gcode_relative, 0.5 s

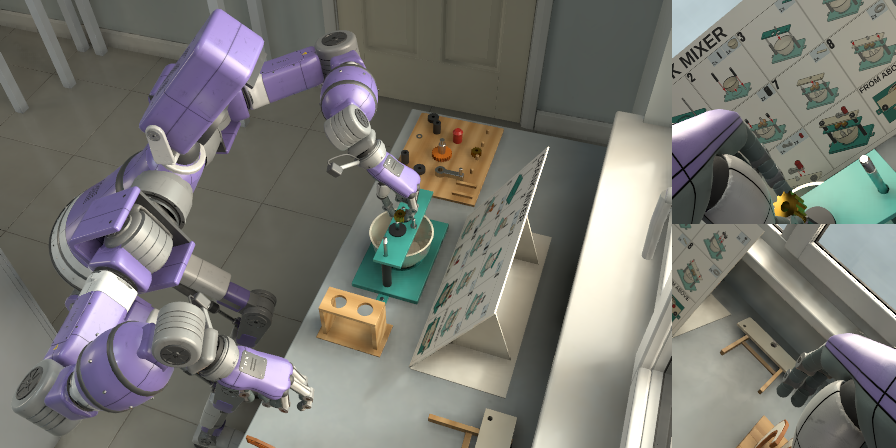R 405 -432 253, 0 0 -100, 100 9 0, 69, tips 15 5 124, 24 89 126, 6 89 126, -10 40 66. L 526 56 165, 1 1 -100, -98 18 0, 7, tips 15 -32 124, 16 -64 125, 6 -45 64, -10 -42 56. Base. Camera 696 -943 1287, -20 63 -75, 98 20 -8

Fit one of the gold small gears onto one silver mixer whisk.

T2 G91 G1 X-5.0 Y-2.0 Z-8.3 A0.3 B-0.5 C-0.4 S0.0
